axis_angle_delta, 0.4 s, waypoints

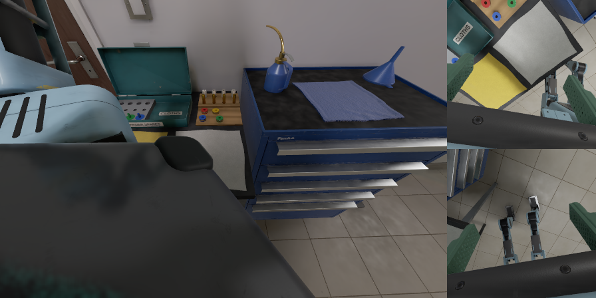R 499 -117 345, 1 0 -100, 0 -100 0, 110. L 398 431 394, 0 0 -100, 0 -100 0, 110. Base. Head 54 49. Camera 177 64 394, 38 54 -75, 81 -58 0

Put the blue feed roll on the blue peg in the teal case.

right position: 0.0 -0.1 -0.1; rotation: -0.30 0.95 -0.05 0.7
left position: 0.0 0.0 0.0; rotation: -0.83 0.55 -0.03 0.3
base: -2.2 4.1 -7.4
head: -0.1 -0.5
